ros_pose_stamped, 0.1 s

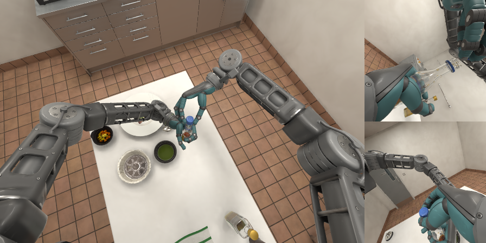R 417 24 475, -85 -4 -52, -4 100 -2, 26, tips 17 31 124, 22 65 125, 5 80 126, -13 81 122. L 365 3 349, -89 -44 7, -44 90 7, 1, tips 14 -13 124, 20 -29 98, 6 -30 89, -9 -30 87. Base. Head 11 69. Camera 215 11 980, 35 7 -93, 20 -98 0
right_pose: {position: {x: 0.4166, y: 0.0239, z: 0.4752}, orientation: {x: 0.012, y: -0.873, z: 0.018, w: 0.487}}
right_gripper: {position: 0.0263}
right_thumb: {thumb_x: 0.0168, thumb_y: 0.0311, thumb_z: 0.1240}
right_index: {index_x: 0.0217, index_y: 0.0648, index_z: 0.1250}
right_middle: {middle_x: 0.0053, middle_y: 0.0799, middle_z: 0.1257}
right_ring: {ring_x: -0.0127, ring_y: 0.0815, ring_z: 0.1220}
left_pose: {position: {x: 0.3646, y: 0.0027, z: 0.3495}, orientation: {x: 0.180, y: -0.657, z: 0.140, w: 0.718}}
left_gripper: {position: 0.0007}
left_thumb: {thumb_x: 0.0143, thumb_y: -0.0134, thumb_z: 0.1241}
left_index: {index_x: 0.0202, index_y: -0.0287, index_z: 0.0976}
left_middle: {middle_x: 0.0057, middle_y: -0.0296, middle_z: 0.0890}
left_ring: {ring_x: -0.0089, ring_y: -0.0304, ring_z: 0.0865}
base: {forward: 0.0000, left: 0.0000, turn_left: 0.000}
head: {pan: 0.200, tilt: 1.202}

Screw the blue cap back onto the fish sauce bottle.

right_pose: {position: {x: 0.4121, y: 0.0242, z: 0.4713}, orientation: {x: 0.016, y: -0.889, z: 0.003, w: 0.458}}
right_gripper: {position: 0.0109}
right_thumb: {thumb_x: 0.0218, thumb_y: 0.0556, thumb_z: 0.1149}
right_index: {index_x: 0.0201, index_y: 0.0415, index_z: 0.1153}
right_middle: {middle_x: 0.0053, middle_y: 0.0801, middle_z: 0.1258}
right_ring: {ring_x: -0.0128, ring_y: 0.0816, ring_z: 0.1220}
left_pose: {position: {x: 0.3648, y: 0.0026, z: 0.3502}, orientation: {x: 0.180, y: -0.658, z: 0.140, w: 0.717}}
left_gripper: {position: 0.0000}
left_thumb: {thumb_x: 0.0132, thumb_y: -0.0164, thumb_z: 0.1245}
left_index: {index_x: 0.0202, index_y: -0.0246, index_z: 0.0937}
left_middle: {middle_x: 0.0060, middle_y: -0.0286, middle_z: 0.0856}
left_ring: {ring_x: -0.0084, ring_y: -0.0296, ring_z: 0.0815}
base: {forward: -0.0001, left: 0.0001, turn_left: 0.000}
